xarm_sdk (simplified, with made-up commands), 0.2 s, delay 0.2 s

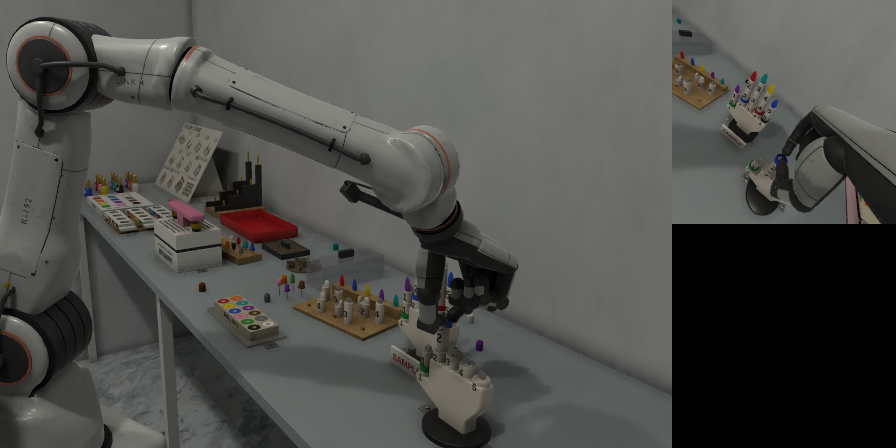R 418 -442 149, 5 4 -100, 97 -26 3, 5, tips 25 47 155, 25 84 156, 9 62 96, -14 59 85, -30 58 77. Base. Camera -327 -705 508, 82 50 -26, 53 -85 2
arm.set_servo_cartesian([417.8, -441.7, 148.9, 178.1, -2.8, 75.2])
arm.set_gripper_position(33)
arm.move_thumb(24.6, 46.8, 154.6)
arm.move_index(25.3, 84.3, 156.4)
arm.move_middle(9.2, 62.4, 96.3)
arm.move_ring(-13.9, 59.1, 85.4)
arm.move_little(-30.2, 57.7, 77.3)
base.move(0.0, 0.0, 0.0)

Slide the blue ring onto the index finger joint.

arm.set_servo_cartesian([417.2, -441.1, 148.4, 178.1, -2.8, 75.2])
arm.set_gripper_position(16)
arm.move_thumb(24.6, 48.9, 153.7)
arm.move_index(25.2, 82.0, 155.3)
arm.move_middle(9.2, 62.5, 96.0)
arm.move_ring(-14.1, 59.2, 85.1)
arm.move_little(-29.8, 57.4, 76.5)
base.move(0.1, 0.2, 0.0)
